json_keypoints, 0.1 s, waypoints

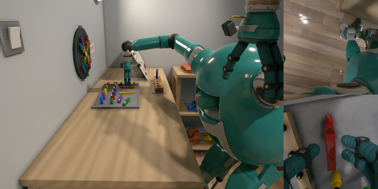R 348 -607 48, -1 0 -100, 32 95 0, 30, tips 0 -24 146, 12 22 147, -12 23 147. L 242 285 309, 0 0 -100, 0 -100 0, 126, tips 0 75 145, 12 -74 147, -12 -74 147. Base. Camera 580 645 441, -23 -91 -35, -97 25 0
{"right": {"points": [349.9, -607.0, 168.4, 340.4, -630.4, 48.5, 356.4, -583.4, 48.3], "thumb": [0.0, -24.2, 145.7], "index": [11.5, 22.4, 146.7], "middle": [-11.5, 22.8, 146.8]}, "left": {"points": [242.2, 284.9, 429.2, 242.2, 211.9, 309.2, 242.4, 358.0, 309.2], "thumb": [0.0, 75.1, 145.4], "index": [11.5, -74.0, 146.6], "middle": [-11.5, -74.0, 146.6]}, "base": [0.0, 0.0, 0.000]}

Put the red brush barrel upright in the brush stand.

{"right": {"points": [349.3, -608.0, 167.7, 339.5, -631.4, 47.8, 356.0, -584.1, 47.7], "thumb": [0.0, -24.2, 145.6], "index": [11.5, 22.1, 146.7], "middle": [-11.5, 22.9, 146.8]}, "left": {"points": [242.0, 285.0, 429.5, 242.0, 211.9, 309.6, 242.0, 358.0, 309.5]}, "base": [0.2, 0.3, 0.001]}
